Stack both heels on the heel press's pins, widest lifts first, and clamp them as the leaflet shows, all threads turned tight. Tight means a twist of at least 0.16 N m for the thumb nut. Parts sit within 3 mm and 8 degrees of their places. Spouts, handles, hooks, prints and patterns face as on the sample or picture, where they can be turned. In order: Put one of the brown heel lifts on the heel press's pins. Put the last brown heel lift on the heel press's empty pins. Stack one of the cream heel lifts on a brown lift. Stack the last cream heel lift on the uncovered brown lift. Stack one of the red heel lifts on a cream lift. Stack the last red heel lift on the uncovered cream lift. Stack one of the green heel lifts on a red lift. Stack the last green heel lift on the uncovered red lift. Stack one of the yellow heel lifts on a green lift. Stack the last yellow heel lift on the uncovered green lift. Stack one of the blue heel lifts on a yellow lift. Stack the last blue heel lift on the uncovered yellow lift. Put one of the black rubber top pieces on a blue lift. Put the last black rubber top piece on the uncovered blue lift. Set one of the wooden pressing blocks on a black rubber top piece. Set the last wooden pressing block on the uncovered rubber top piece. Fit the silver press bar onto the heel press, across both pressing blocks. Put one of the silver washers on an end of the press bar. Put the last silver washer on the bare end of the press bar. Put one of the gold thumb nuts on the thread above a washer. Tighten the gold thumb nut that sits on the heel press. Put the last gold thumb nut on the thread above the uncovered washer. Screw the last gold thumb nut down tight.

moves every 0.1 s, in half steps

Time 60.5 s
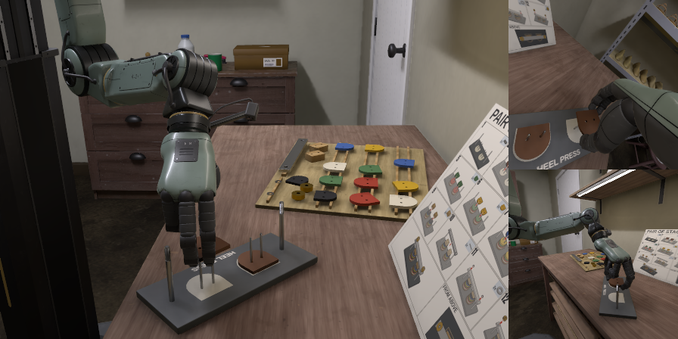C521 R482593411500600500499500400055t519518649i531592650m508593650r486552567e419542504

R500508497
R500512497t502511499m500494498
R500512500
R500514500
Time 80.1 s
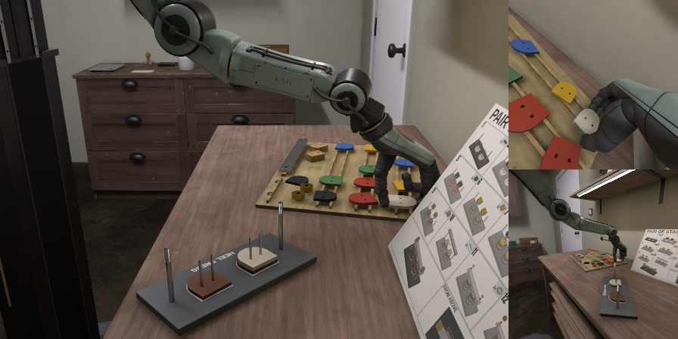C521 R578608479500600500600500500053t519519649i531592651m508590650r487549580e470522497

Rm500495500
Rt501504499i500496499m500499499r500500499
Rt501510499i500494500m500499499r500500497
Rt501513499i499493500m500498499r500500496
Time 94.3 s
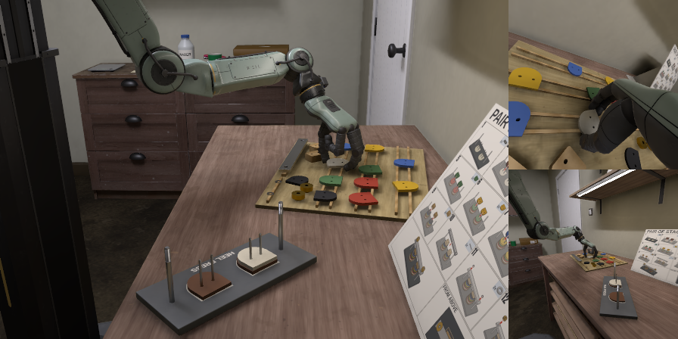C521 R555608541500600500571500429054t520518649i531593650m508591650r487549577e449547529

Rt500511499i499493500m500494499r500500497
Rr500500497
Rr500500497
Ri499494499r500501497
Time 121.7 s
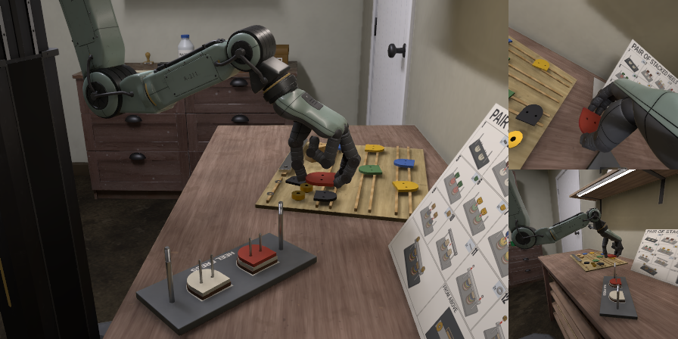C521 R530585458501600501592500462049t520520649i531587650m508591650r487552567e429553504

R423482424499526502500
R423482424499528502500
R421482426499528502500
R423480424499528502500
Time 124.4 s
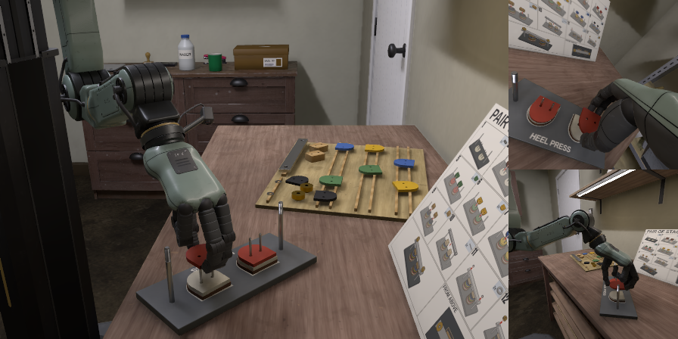C521 R482596410500600500554500416049t520520649i531587650m508591650r487552567e416555504

R500526500
R500530500t499511498
R500534500
R500530500
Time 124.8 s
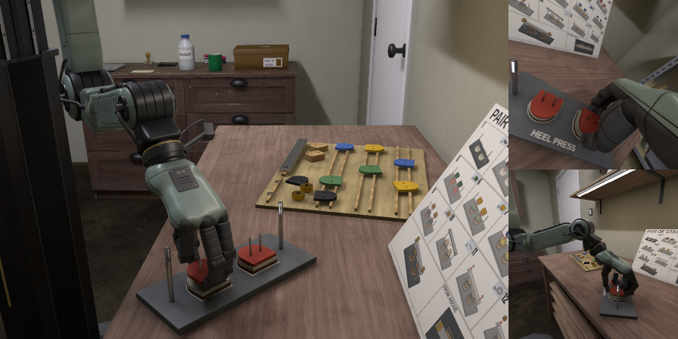C521 R482603410500600500554500416049t519520649i531587650m508591650r487552567e416555505

R500522500
hold
R500502503
hold
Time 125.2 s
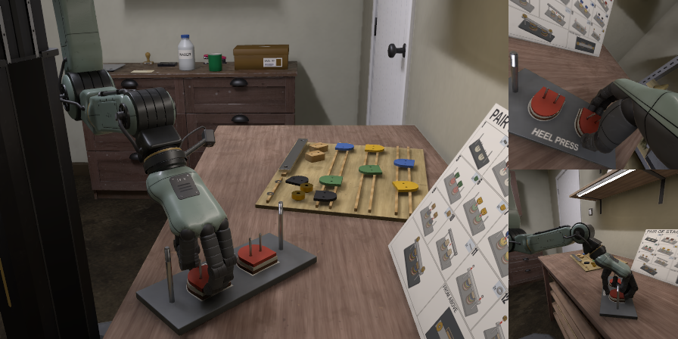C521 R482605411500600500554500416049t519520649i531587650m508591650r487552567e415555505

R500500500
Rt501508499i500496499m500496499
Rt500503500i500499500m500499500
Rt500499500i500501500m500501500
hold
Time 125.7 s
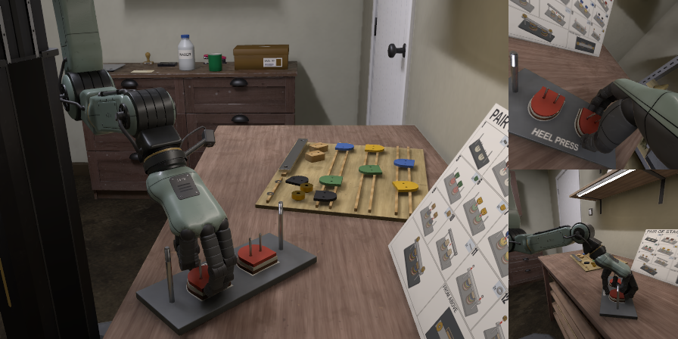C521 R482605410500600500554500416052t519519649i531588650m508592650r487552567e415555505

Ri500501500m500501500
Rt500499500i500501500m500501500
Rt500497500i500503500m500503500
Rt500494500i500507500m500505500r500498503
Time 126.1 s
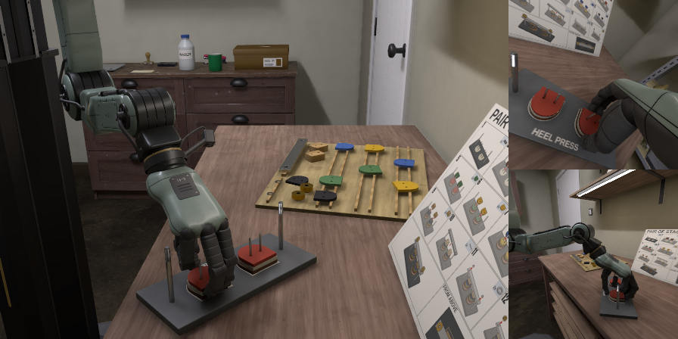C521 R482605410500600500554500416056t519517649i531590650m508594650r487552567e415555505

Rt501496500i500507500r500497507
Rt501499500m500502500r500497508
R500498500r500498508
R500488500
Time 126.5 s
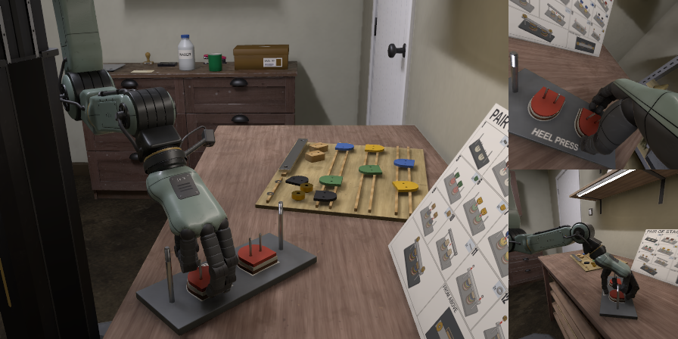C521 R482605410500600500554500416063t519515649i531596650m508597650r487548577e415555505

R500472500t500501500r500500504
R502454504
R505442510
R514434520500496500500
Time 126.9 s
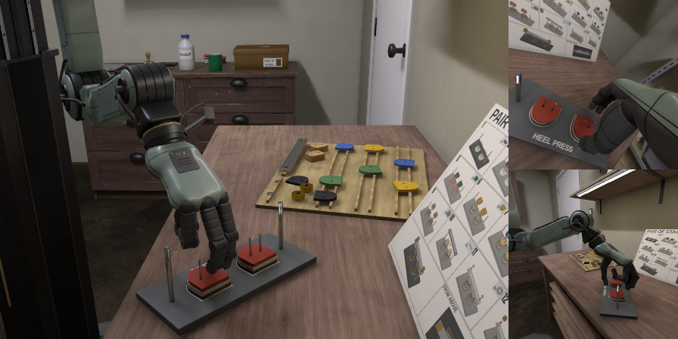C521 R483594412500600500554500416062t519515649i531596650m508597650r487548580e416555505

R522432533500492500500
R533440550502490501500
R541452565502486501500
R548466576500484500500
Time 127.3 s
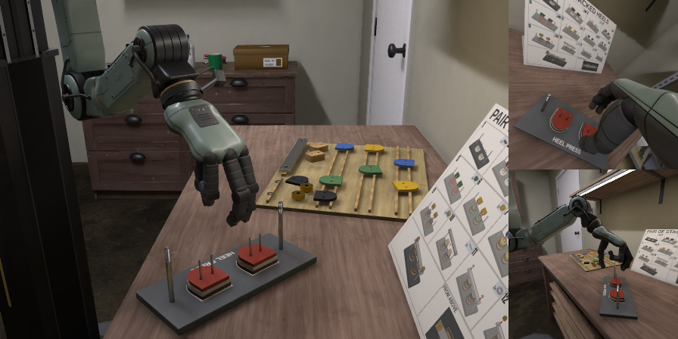C521 R491582424500600499562499421062t519515649i531596650m508597650r487548580e416555506

R552478583500482500500
R555492586502482501500
R557500587503482500500
R557504587501480498500
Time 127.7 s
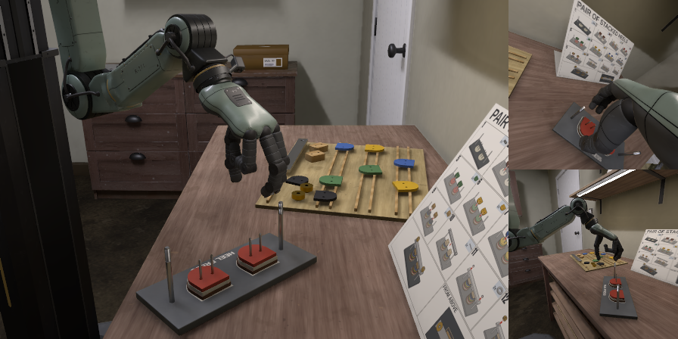C521 R503580444499600499572500431062t519515649i531596650m508597650r487548580e415555510

R557506587501480498500
R554506587503482500500
R554508587503482500500
R557508587501482498500
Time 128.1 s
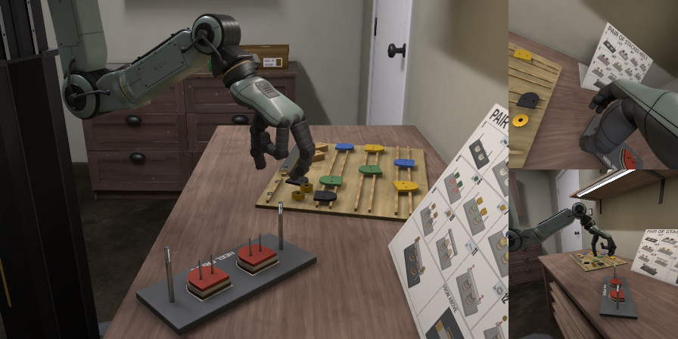C521 R513581461499600499580500440062t519515649i531596650m508597650r487548580e415555511

R557508587501482498500
R555508586501480498500
R555506586501480498500
R557508587503482500500
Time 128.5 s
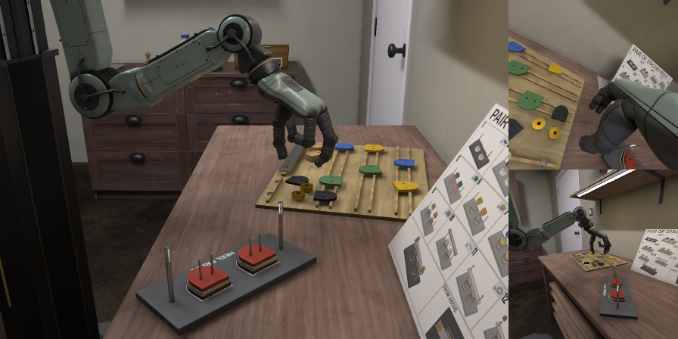C521 R527583483499600499589500454062t519515649i531596650m508597650r487548580e419555511

R557512587503482500500
R555518586501482498500
R554522584501482498500
R551532579501484498500
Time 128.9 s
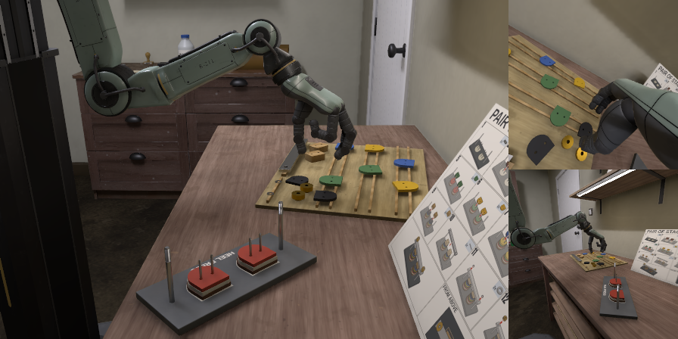C521 R539587502499600499594500466062t519515649i531596650m508597650r487548580e426554513

R544542568501486498500
R533546550501488498500
R522548533501492498500
R511538515
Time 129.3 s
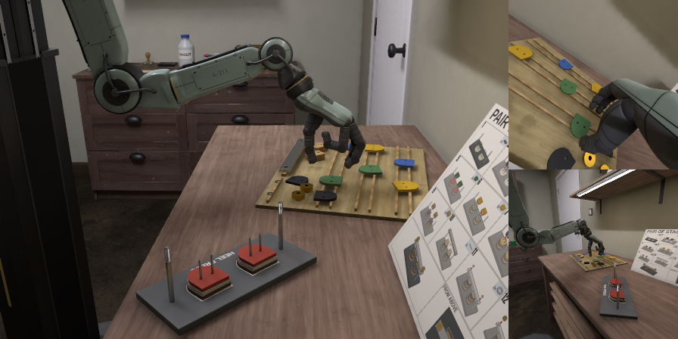C521 R545597512499600499596501473062t519515649i531596650m508597650r487548580e430554514

R505524504
R500512500
R500506500
R500504500
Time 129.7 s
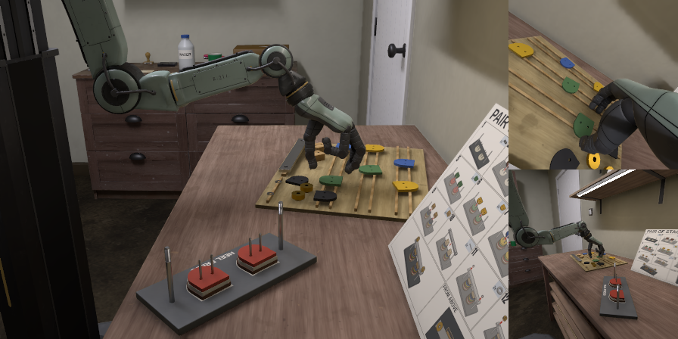C521 R546600512500600499596500473062t519515649i531596650m508597650r487548580e430554514

hold
hold
hold
R498510499
R498522499500498500500
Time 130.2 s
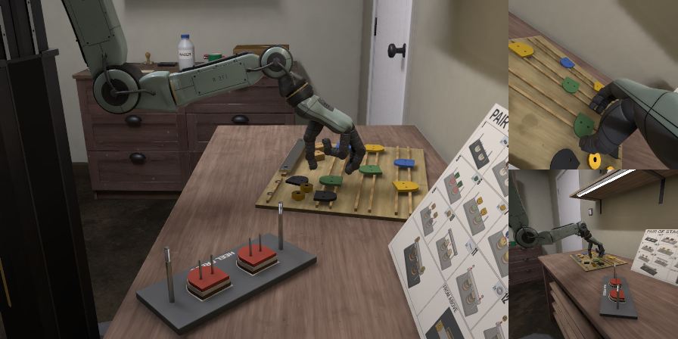C521 R545600512500600499596500473062t519515649i531596650m508597650r487548580e430554514

R499528502
R499528502
R500526500
R500520500
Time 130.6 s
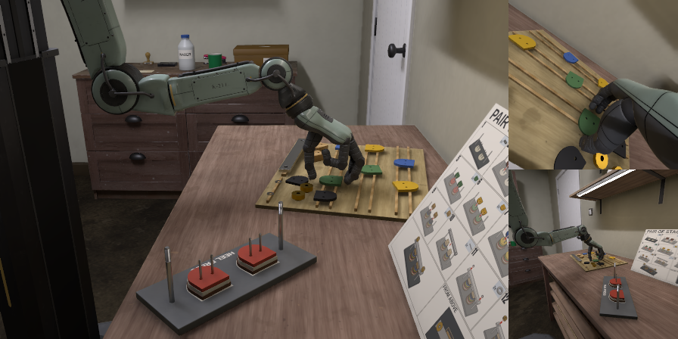C521 R545607512500600499597500474062t519515649i531596650m508597650r487548580e429554514

hold
hold
hold
Rt500504500i500496500m500496500
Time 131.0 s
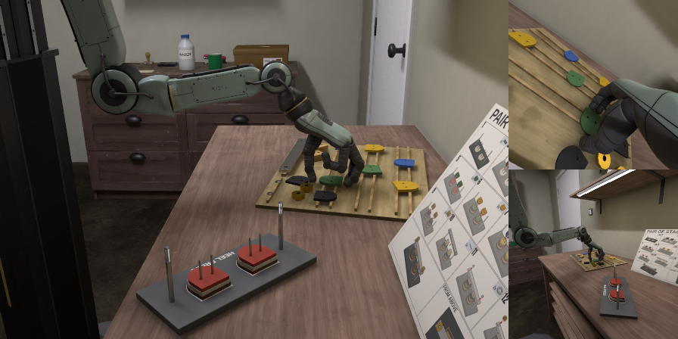C521 R545608512500600499597500474062t519515649i531596650m508597650r487548580e429554514

Rt500505500i500495500m500495500
Rt500505500i500495500m500495500
Rt500504500i500495500m500495500
Rt500504500i500495500m500495500
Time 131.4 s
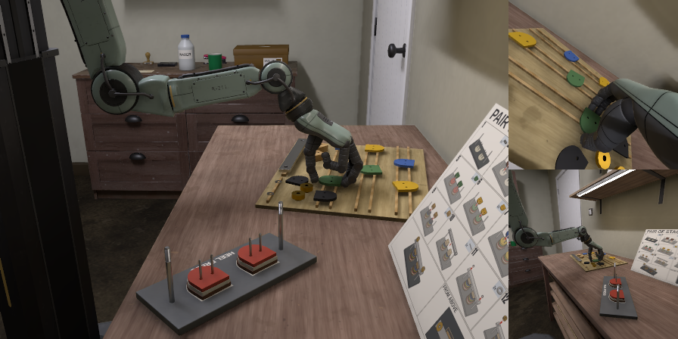C521 R545608512500600499597500474051t519520649i531590650m508591650r487548580e429554514

Rt500504500i500495500m500495500
Rt500501500i500499500m500499500
Rt500505499i500498499m500499499r500500499
Rt501509499i499497499m500497499r500500496
Rt501511498i499495499
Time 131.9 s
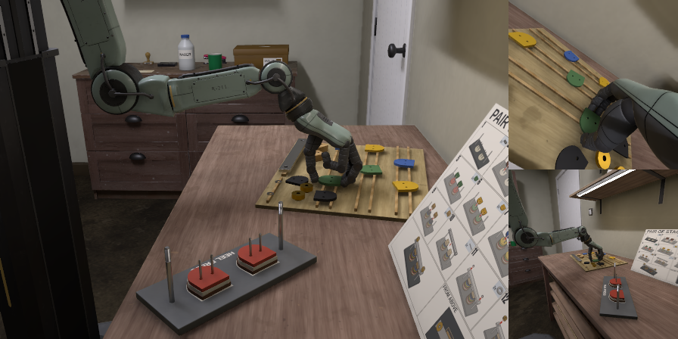C521 R545608512500600499597500474049t519521649i531589650m508589650r487549578e429554514

Rt501510499m500496499r500500496
Rt501510499i500494500m500494499r500500497
Ri500494499r500500497
Rr500500497
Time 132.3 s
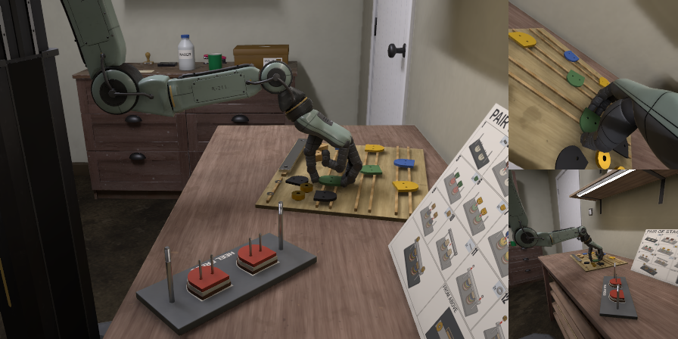C521 R545608512500600499597500474048t520522649i531588650m508589650r487549574e429554514

Rr500501497
R500494500
R500482500r500501497
R498472496
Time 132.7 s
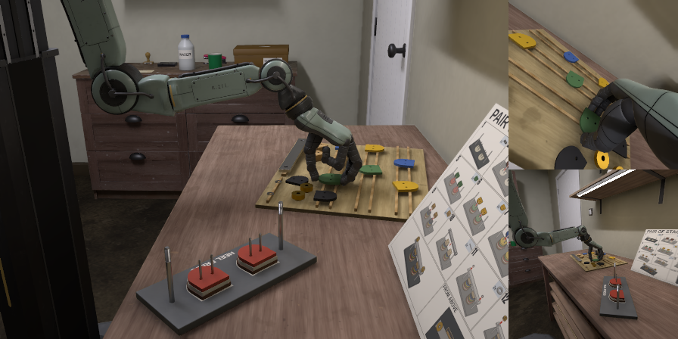C521 R545606512500600499597500474048t520521649i531588650m508588650r487550570e429554514

R494464489502502501500
R487462475502506501500r500501498
R477462456500508500500
R467462437500512500500
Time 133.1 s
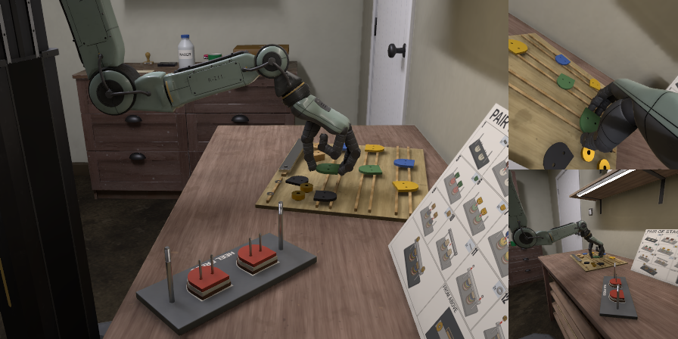C521 R542598507500600500596500471048t520521649i531588650m508588650r487551568e427554513

R461462423500516500500
R455468418500516500500
R455472415499516502500
R456472414499518502500
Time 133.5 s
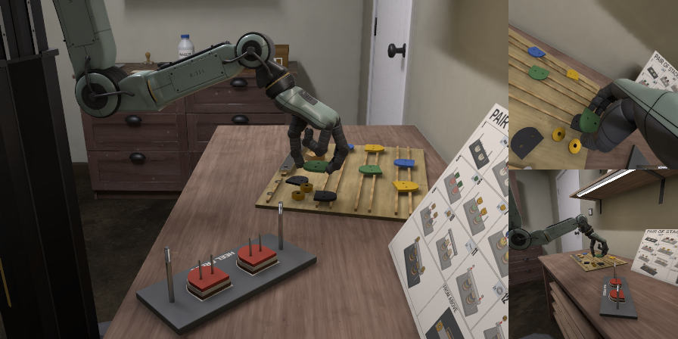C521 R533590489500600501591500459048t520521649i531588650m508588650r487551567e422555512

R454474412499518502500
R454476412499518502500
R453476411499518502500
R453476411499518502500
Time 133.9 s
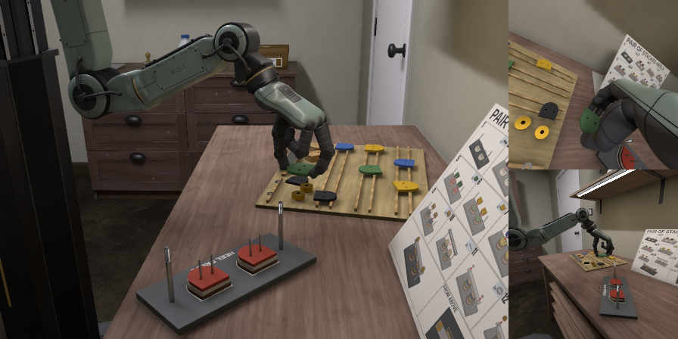C521 R523584469500600501585500447048t520521649i531588650m508588650r487551567e419555510

R454478412499518502500
R454480412499518502500
R453484411499518502500
R454492410497518500500
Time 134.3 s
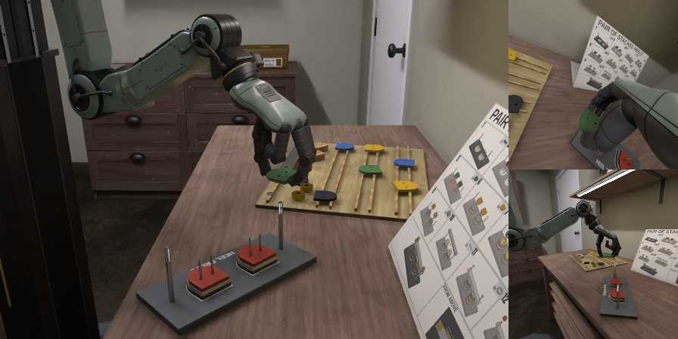C521 R514580452500600501578500437048t520521649i531588650m508588650r487551567e419555508

R456500411497518500500
R459514422499516502500
R466528436499514502500
R476540452499510502500
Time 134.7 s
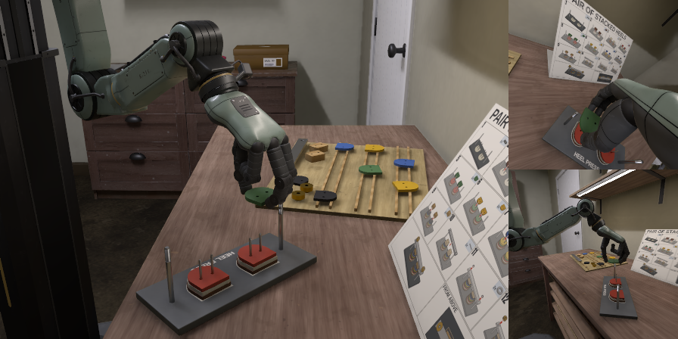C521 R503583432500600501568500427048t520521649i531588650m508588650r487551567e420555505

R484546470499506502500
R492544485
R497532495
R498518499
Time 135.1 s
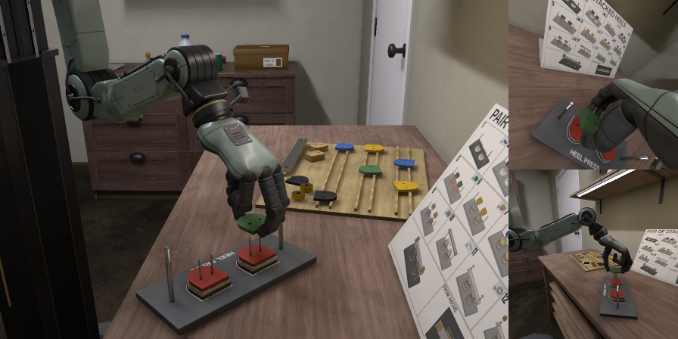C521 R501592427500600501566501425048t520521649i531588650m508588650r487551567e419555505

R500510500498502499500
hold
hold
hold
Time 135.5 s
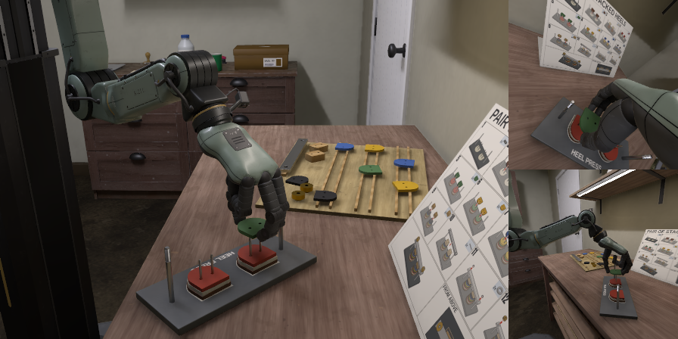C521 R501593427500600500566500425048t520521649i531588650m508588650r487551567e418555506

hold
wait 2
R500506497500498500500
R500510497
R500510500
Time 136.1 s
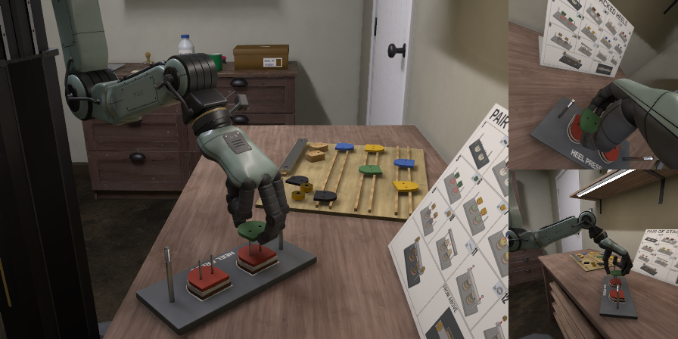C521 R501594427500600500566500425048t520521649i531588650m508588650r487551567e418555506

R499512502
R500516500
R500522500
R500526500
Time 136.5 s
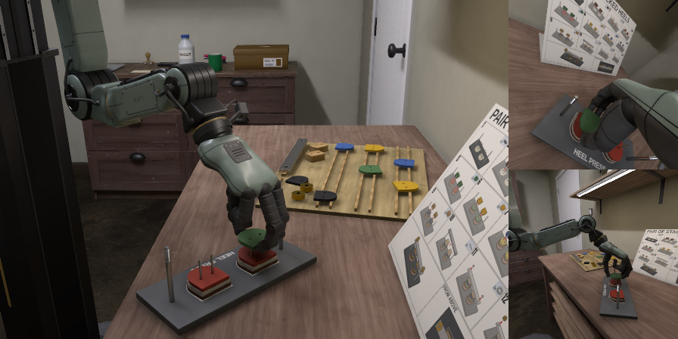C521 R501599427500600500566500425048t520521649i531588650m508588650r487551567e418555506

R500530500
R500526500
R499518502
R499510502
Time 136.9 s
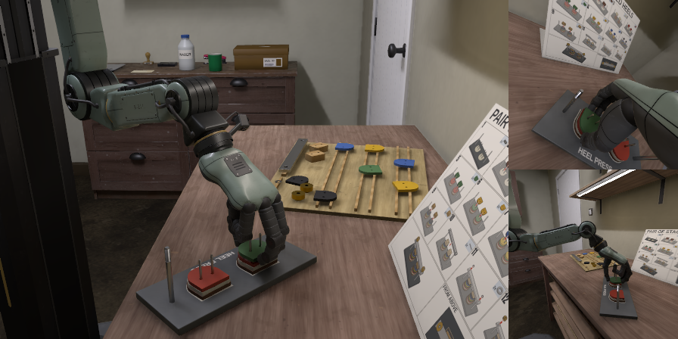C521 R501604427500600500566500425048t520521649i531588650m508588650r487551567e417555507

hold
R500500500
hold
Rt500508499i500497500m499496499r500501500
Rt500503500i500499500m500499500
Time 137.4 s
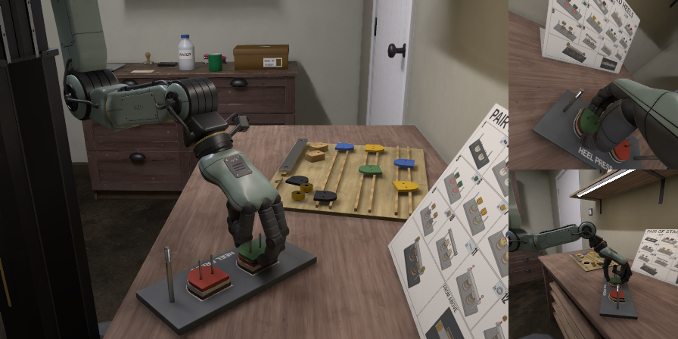C521 R501604427500600500566500425048t520521649i531588650m508588650r487551567e417555507

Rt500499500i500501500m500501500r500499500
Rr500499500
Rt500499500i500501500m500501500
Rt500499500i500501500m500501500
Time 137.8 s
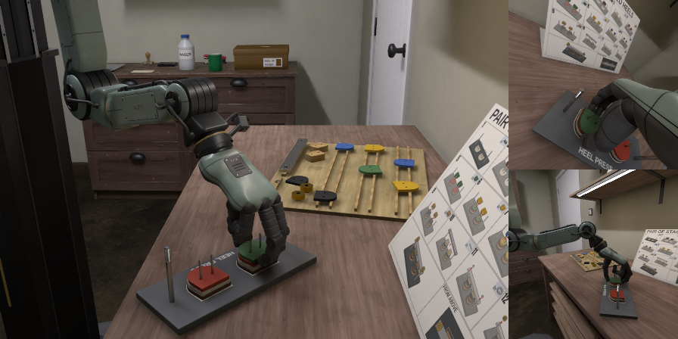C521 R501604427500600500566500425051t519519649i531590650m508590650r487550567e417555507

Rt500497500i500503500m500503500
Rt500495500i500506500m500507500r500499504
Rt500496500m500506500r500499506
Rt500498500r500499506
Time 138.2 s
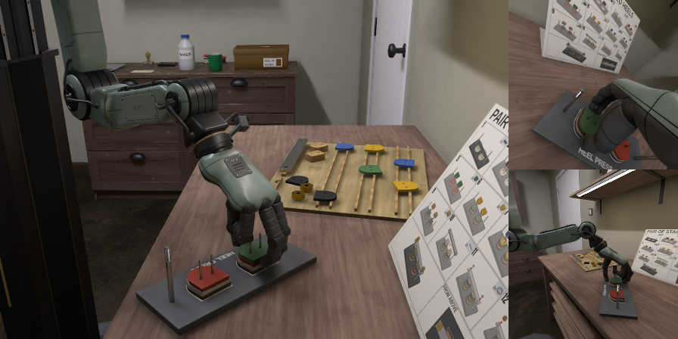C521 R501604427500600500566500425061t519515649i531595650m508596650r487549572e417555507

Rr500499507
Rt500501500r500499506
R500498500
R500488500r500500503
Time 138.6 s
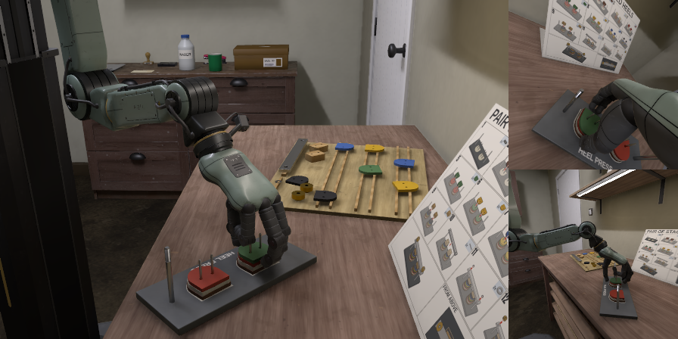C521 R501603427500600500566500425061t519516649i531596650m508597650r487548579e417555507

R502474501
R502456504500498500500
R506442508
R515434519500496500500
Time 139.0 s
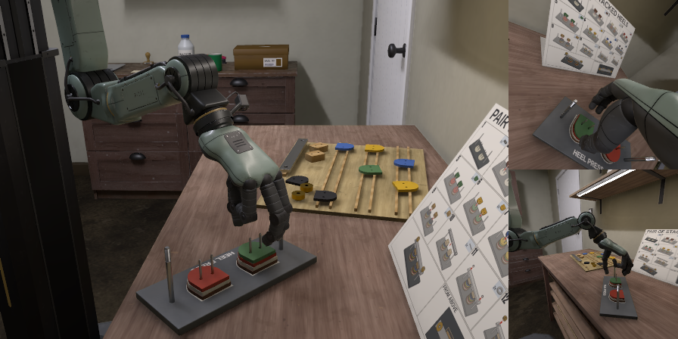C521 R502593429500600500567500426061t519516649i531596650m508597650r487548580e418555506

R523434531502492501500
R533444547502488501500
R544456562500486500500
R553472573500484500500
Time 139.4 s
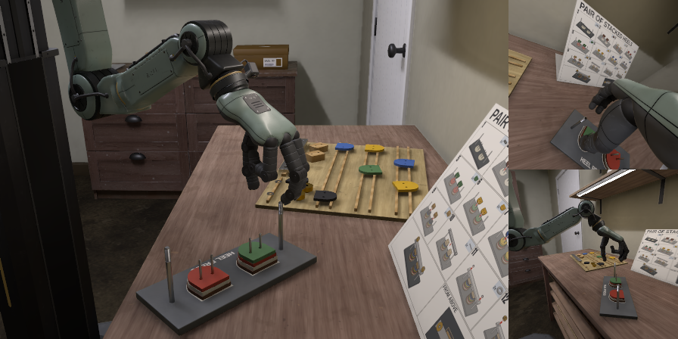C521 R510581440500600499574499433061t519516649i531596650m508597650r487548580e420555506

R558486580502482501500
R559498584503482500500
R559506584501482498500
R558510583501480498500
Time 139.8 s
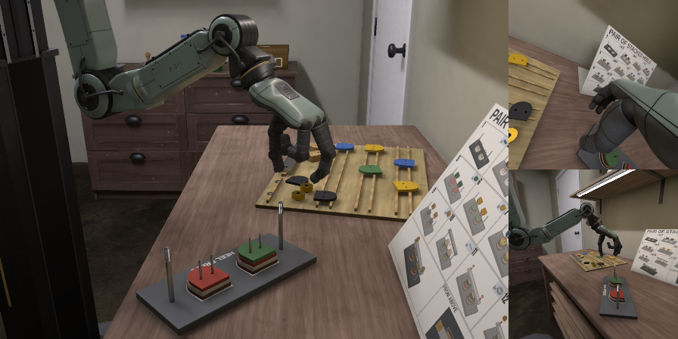C521 R523581459500600500583500444061t519516649i531596650m508597650r487548580e423555507

R559512581501480498500
R559514581501482498500
R559514584501482498500
R559514584501480498500
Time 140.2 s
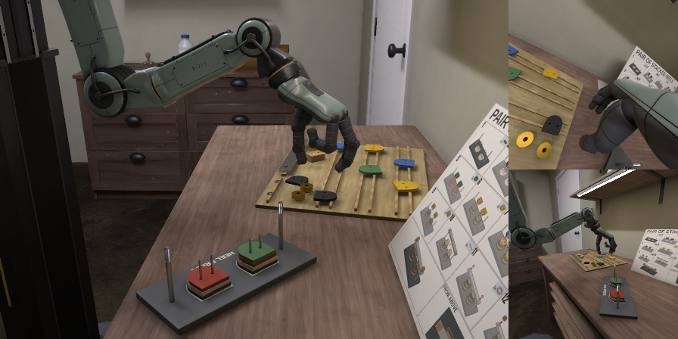C521 R536584478500600499590500456061t519516649i531596650m508597650r487548580e428554509

R558514583501480498500
R558514583501482498500
R559512581501482498500
R559514581503482500500
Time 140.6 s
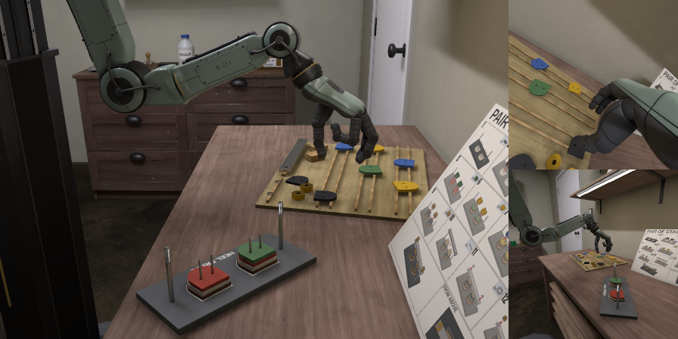C521 R549587497500600500595500470061t519516649i531596650m508597650r487548580e435552510

R561516582501482498500
R558516583501480498500
R558518583501480498500
R556522578501482498500
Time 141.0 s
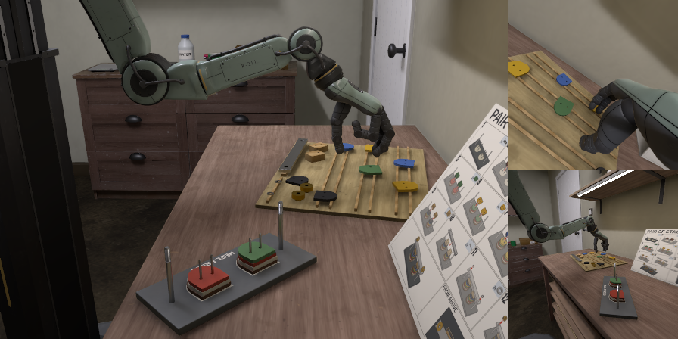C521 R562591515500600500599500484061t519516649i531596650m508597650r487548580e446549514

R553526573501484498500
R544530559501488498500
R531530543501490498500
R519524524501494498500
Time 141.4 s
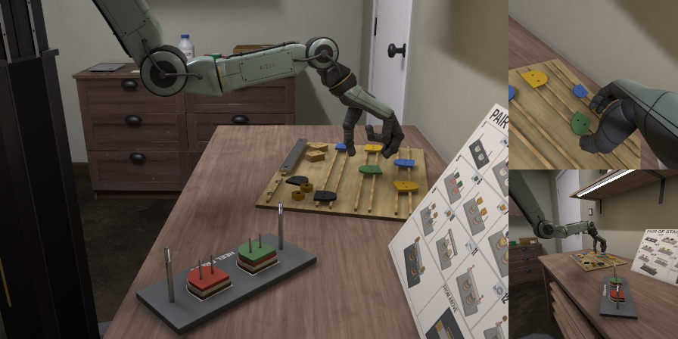C521 R571597528499600500600501493061t519516649i531596650m508597650r487548580e454545517

R509518508
R503510503
R500506500
R500504500500498500500
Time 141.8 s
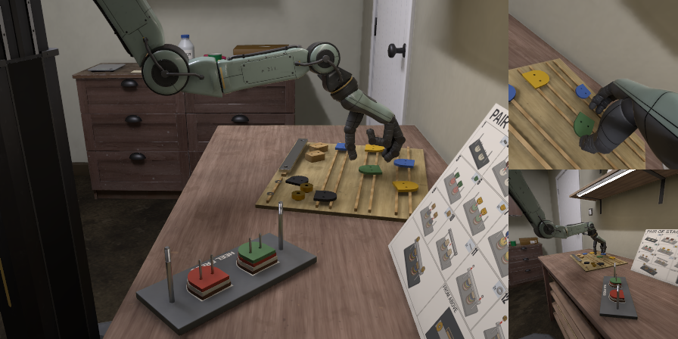C521 R571600528500600500600500494061t519516649i531596650m508597650r487548580e455545518

hold
hold
hold
R500510500
R500522500500498500500
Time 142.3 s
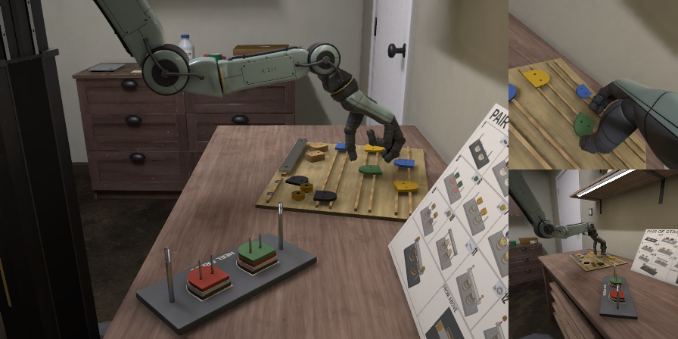C521 R571601528500600500600500494061t519516649i531596650m508597650r487548580e455545518

R501528498500496500500
R501528498
R500524500
R498518499
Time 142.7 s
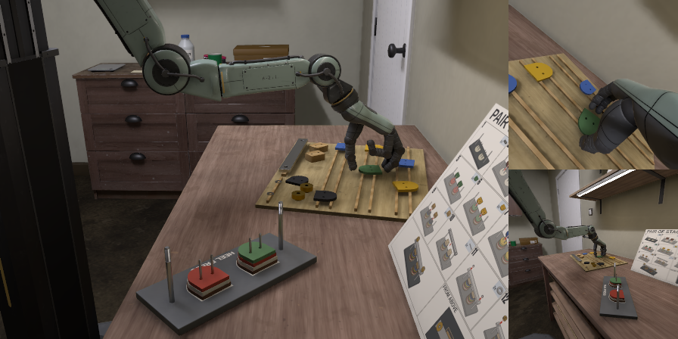C521 R572607528500600500600500496061t519516649i531596650m508597650r487548580e456545518

R498510499
hold
hold
Rt500502500i500498500m500498500
Rt500505500i500495500m500494500
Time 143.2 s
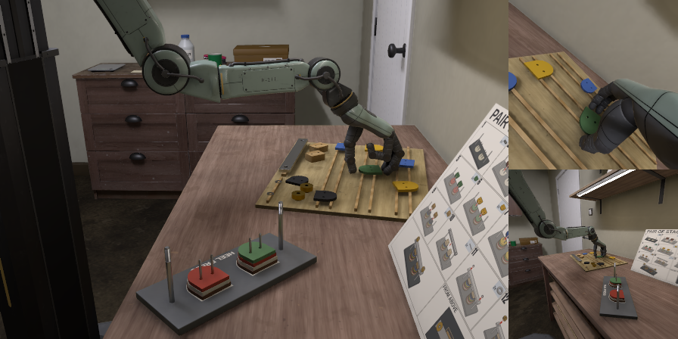C521 R571608528500600500600500496060t519516649i531595650m508597650r487548580e456545518

hold
Rt500505500i500495500m500494500
Rt500504500i500495500m500494500
Rt500499500i500495500m500494500
